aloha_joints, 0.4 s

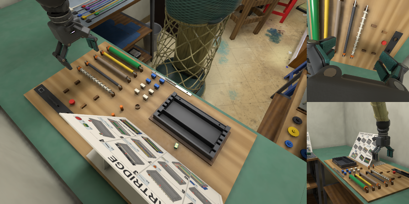R joints 136 7 24 100 -31 -44 -53, 748 -63 161, 0 0 -100, 100 1 0, 112. Torso joints 620. Camera 932 434 585, -41 -32 -85, -63 77 1
[2.371, 0.116, 0.427, 1.754, -0.547, -0.766, -0.930, 1.00, 0.620]

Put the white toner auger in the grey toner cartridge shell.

[2.390, 0.149, 0.389, 1.782, -0.549, -0.752, -0.920, 1.00, 0.620]
